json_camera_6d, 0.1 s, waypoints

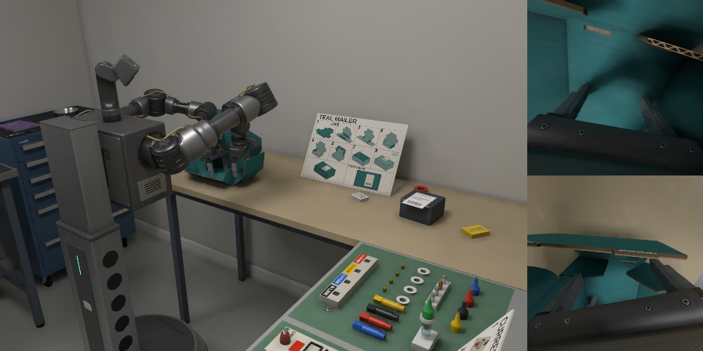R -98 -35 1965, 3 85 53, -36 50 -79, 110. L -206 -16 2089, 14 95 28, 60 -31 74, 84. Base. Camera 1607, -3 -93 -37
{"right": {"position": [-0.098, -0.035, 1.965], "rotation": [0.933, 0.170, -0.316, -0.358, 0.504, -0.786], "gripper": 0.110}, "left": {"position": [-0.206, -0.016, 2.089], "rotation": [-0.787, -0.064, 0.613, 0.600, -0.312, 0.737], "gripper": 0.084}, "base": [0.000, 0.000, 0.000]}

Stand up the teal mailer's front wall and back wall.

{"right": {"position": [-0.099, -0.023, 1.966], "rotation": [0.936, 0.163, -0.313, -0.353, 0.475, -0.806], "gripper": 0.110}, "left": {"position": [-0.206, -0.005, 2.093], "rotation": [-0.786, -0.068, 0.615, 0.603, -0.308, 0.736], "gripper": 0.084}, "base": [0.000, 0.000, 0.000]}
